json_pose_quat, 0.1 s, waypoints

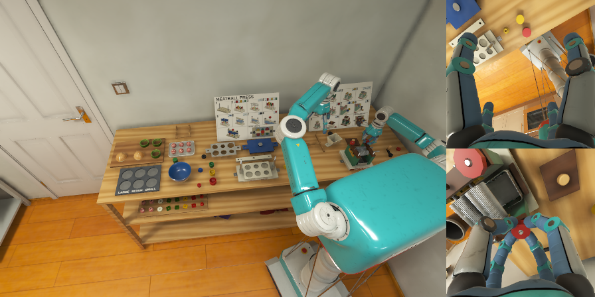R 440 -470 124, 1 2 -100, -2 -100 -2, 17, tips 0 -14 123, 15 0 123, 0 16 123, -15 0 123. L 468 -39 418, 1 0 -100, -1 -100 0, 126, tips 0 73 123, 73 0 123, 0 -73 123, -73 0 123. Base. Camera -163 640 1211, 62 -21 -76, -36 -93 -4
{"right": {"position": [0.440, -0.470, 0.124], "rotation": [0.008, -1.000, 0.011, -0.005], "gripper": 0.017, "thumb": [0.000, -0.014, 0.123], "index": [0.015, 0.000, 0.123], "middle": [0.000, 0.016, 0.123], "ring": [-0.015, 0.000, 0.123]}, "left": {"position": [0.468, -0.039, 0.418], "rotation": [0.001, -1.000, 0.004, -0.003], "gripper": 0.126, "thumb": [0.000, 0.073, 0.123], "index": [0.073, 0.000, 0.123], "middle": [0.000, -0.073, 0.123], "ring": [-0.073, 0.000, 0.123]}, "base": [0.000, 0.000, 0.000]}

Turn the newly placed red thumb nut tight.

{"right": {"rotation": [0.009, -0.999, 0.043, -0.005], "gripper": 0.002, "thumb": [0.000, 0.003, 0.113], "index": [-0.008, 0.000, 0.108], "middle": [-0.001, -0.008, 0.109], "ring": [0.009, 0.000, 0.108]}, "left": {"rotation": [0.001, -1.000, 0.002, -0.003]}}
